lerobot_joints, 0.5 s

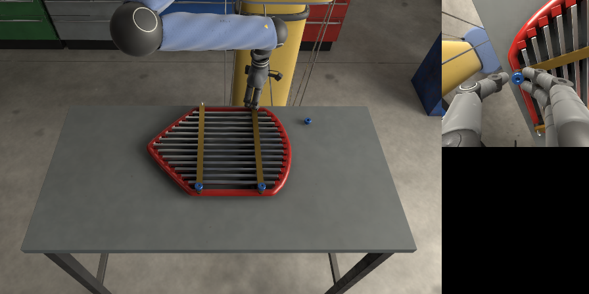R joints 78 22 -125 137 -69 -36 -136, 342 -94 920, 0 0 -100, 92 -38 0, 25, tips 0 -25 177, 15 23 178, -15 23 178. Torso joints 932. Base. Camera 1266 -232 1881, -59 1 -81, -1 100 1
{"j1.pos": 78.2, "j2.pos": 22.4, "j3.pos": -125.3, "j4.pos": 136.9, "j5.pos": -68.9, "j6.pos": -36.4, "j7.pos": -136.3, "grip.pos": 17, "thumb_x.pos": 0.0, "thumb_y.pos": -24.6, "thumb_z.pos": 176.8, "index_x.pos": 15.2, "index_y.pos": 23.2, "index_z.pos": 178.4, "middle_x.pos": -15.2, "middle_y.pos": 23.0, "middle_z.pos": 177.6, "t1.pos": 932.4, "forward.pos": 0.0, "left.pos": 0.0, "turn_left.pos": 0.0}

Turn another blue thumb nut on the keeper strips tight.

{"j1.pos": 78.8, "j2.pos": 22.1, "j3.pos": -126.1, "j4.pos": 136.9, "j5.pos": -68.2, "j6.pos": -36.3, "j7.pos": -169.7, "grip.pos": 17, "thumb_x.pos": 0.0, "thumb_y.pos": -24.6, "thumb_z.pos": 176.8, "index_x.pos": 15.2, "index_y.pos": 23.1, "index_z.pos": 178.5, "middle_x.pos": -15.2, "middle_y.pos": 23.0, "middle_z.pos": 177.6, "t1.pos": 932.4, "forward.pos": 0.0, "left.pos": -0.1, "turn_left.pos": 0.0}
